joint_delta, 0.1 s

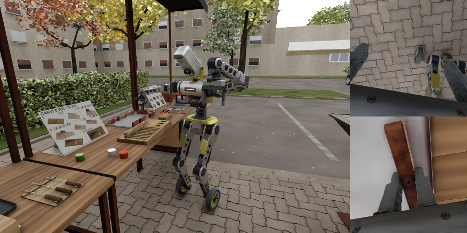R joints 100 128 -106 80 -95 81 16, 61 -690 39, 0 0 -100, -90 -44 0, 19. L joints 120 58 -97 71 -81 113 -166, 465 419 323, 0 0 -100, 0 -100 0, 110. Torso joints 398. Base. Camera 1380 937 518, -73 -63 -26, -65 76 -1

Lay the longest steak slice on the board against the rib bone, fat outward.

R489502519506503512502496 L500500500500500500499500 B500500500
